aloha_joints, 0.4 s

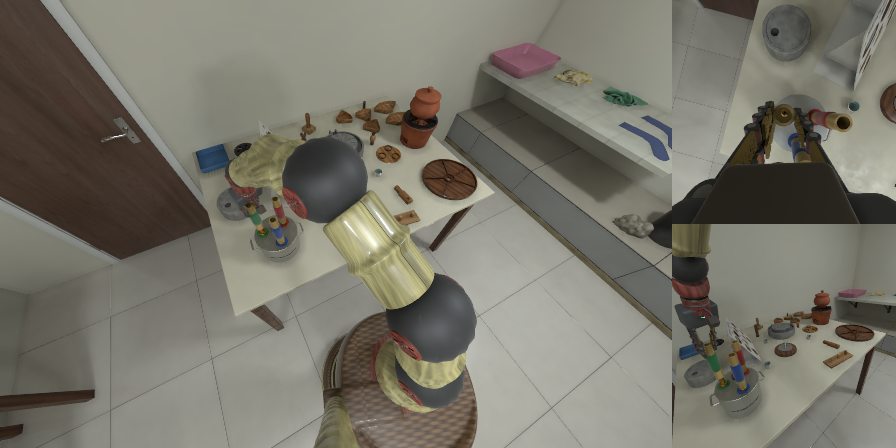R joints -38 21 30 79 -1 29 1, 609 448 1101, 29 22 -93, 61 -79 1, 30. Torso joints 348. Camera 47 190 1825, 53 -6 -85, -11 -99 0
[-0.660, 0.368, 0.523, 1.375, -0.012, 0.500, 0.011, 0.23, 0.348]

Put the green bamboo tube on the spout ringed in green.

[-0.660, 0.373, 0.533, 1.380, -0.012, 0.480, 0.011, 0.00, 0.348]
